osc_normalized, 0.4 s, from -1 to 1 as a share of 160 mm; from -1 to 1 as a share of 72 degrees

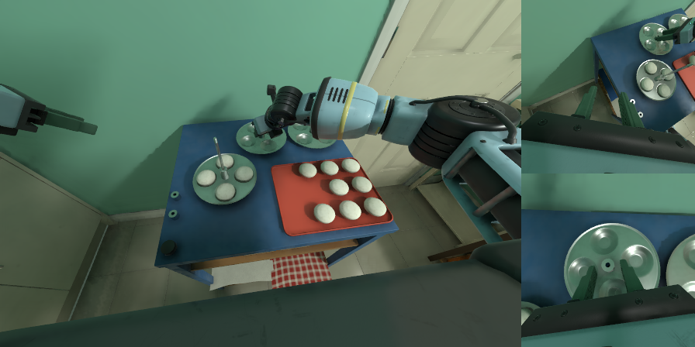R 703 -83 845, 56 20 -80, 34 -94 1, 42. L 548 318 1029, 48 -36 -80, -60 -80 0, 40. Base. Camera 205 -10 1251, 60 -8 -79, -13 -99 0

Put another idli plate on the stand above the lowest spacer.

[0.048, 0.023, -0.073, 0.000, 0.000, 0.000, 0.23, 0.000, 0.000, 0.000, 0.000, 0.000, 0.000, 0.27, 0.000, 0.000, 0.000]
